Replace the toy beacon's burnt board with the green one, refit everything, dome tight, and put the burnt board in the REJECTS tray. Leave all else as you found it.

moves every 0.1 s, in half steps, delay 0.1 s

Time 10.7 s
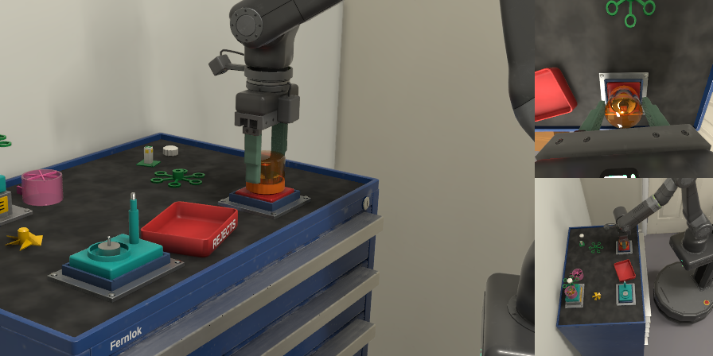C517 R500598570500600500551500586065e562482532

R502498499500588500500
R502498499500602500500
R502498499501608502500
R502500499501608502500
R502500499500608500500
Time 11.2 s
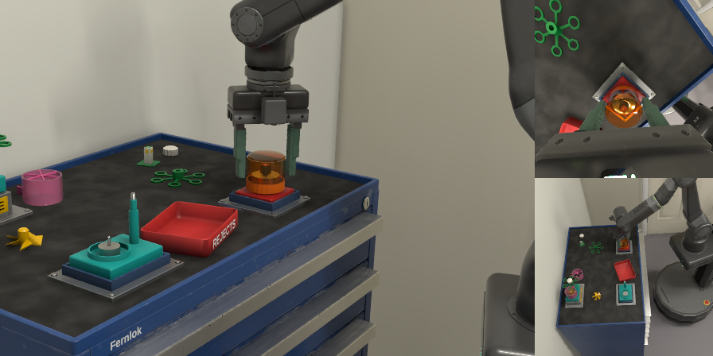C517 R500598569500600500599500514065e562482531

R500500500500608500500
R500498500500608500500
R502498499500608500500
R502498499500610500500
R502500499500610500500
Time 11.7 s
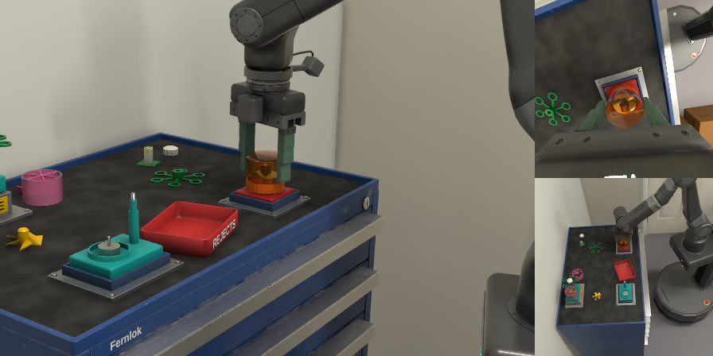C517 R500598570500600501554500416065e562482531

R503500501500608500500
R503498501500608500500
R502498499500608500500
R502498499500608500500
R502500499500608500500
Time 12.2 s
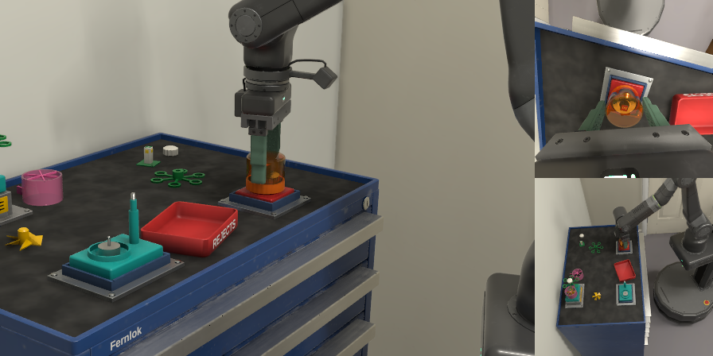C517 R500598570501600500455501410065e562482531

R502500499501608502500
R502498499501608502500
R503498498498608501500
R502498499498610501500
R502498499500610500500
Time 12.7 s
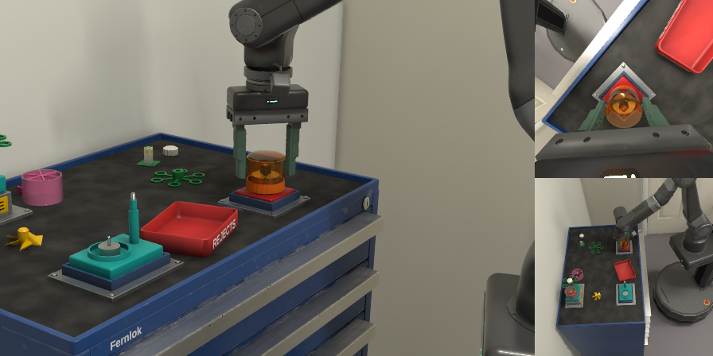C517 R500598570500600500400500493065e562482532

R502500499500608500500
R502500499500608500500
R502498499500608500500
R502498499500608500500
R502498499500608500500
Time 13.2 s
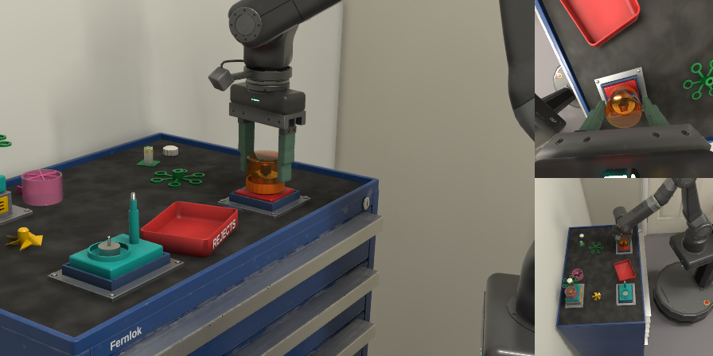C517 R500598569500600500435501576065e562482532

R502500499500606500500
R502500499501596502500
R503498501501580502500
R503498501500546500500
hold
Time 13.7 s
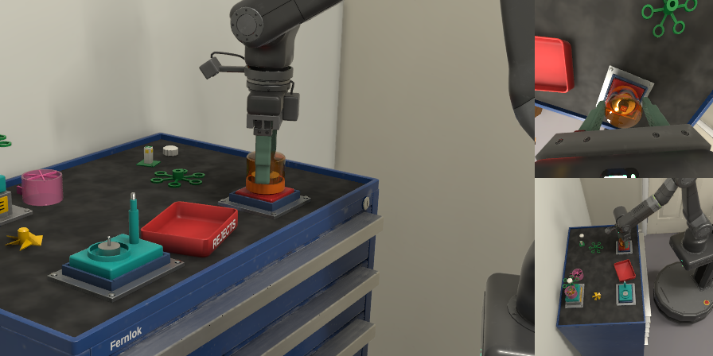C517 R500598570500600500517500599065e562482532

hold
R502498499500500500460
R502498499500500500460
R502498499500500500460
hold
R502500499500500500460
R502500499500500500490
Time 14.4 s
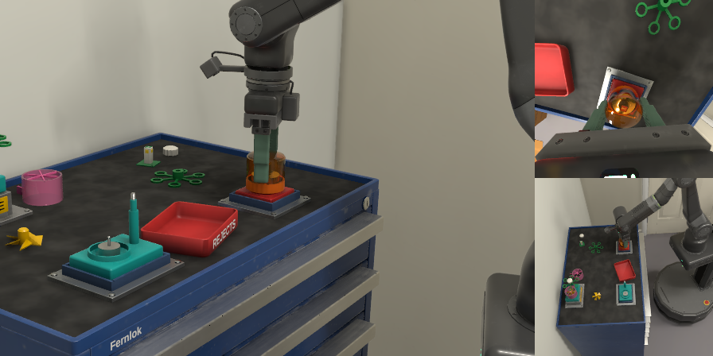C517 R500598570500600500518500598056e562482532

R502500499500500500490
R502500499500500500490
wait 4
R502500499500478500500
R502500499500454500500
R502498499498426501500
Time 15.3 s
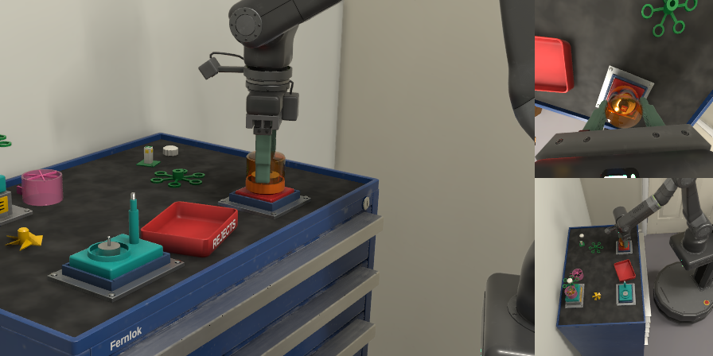C517 R500598570500600500501500600056e562482531

R502498499498404501500
R502500499500394500500
R502500499500392500500
R502498499500390500500
R503498501500390500500
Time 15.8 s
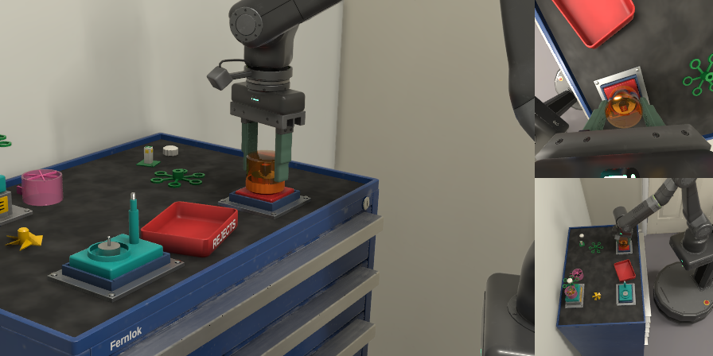C517 R500598569500600500417500556056e562482531

R503498501500392500500
R503498501500392500500
R503500501500392500500
R502500499500392500500
R500498500502390499500
